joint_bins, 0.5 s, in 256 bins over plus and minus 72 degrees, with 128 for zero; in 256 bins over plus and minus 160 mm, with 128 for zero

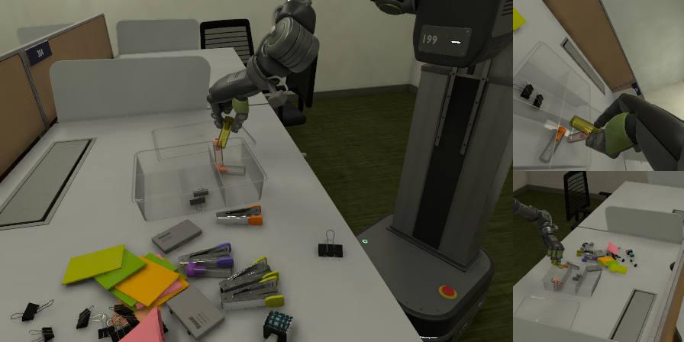R joints 118 16 37 82 -96 -81 105, 564 -186 121, -13 -31 -94, 62 -77 17, 8, tips 17 33 114, 19 64 112, 6 50 64, -12 47 57, -26 45 52. Torso joints 653. Camera 912 377 381, -52 -70 -49, -79 61 -3

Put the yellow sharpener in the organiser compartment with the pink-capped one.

128 128 127 128 128 127 128 0 128 129 127 129 126 127 128 128 129 128 128 129 128 128 130 128
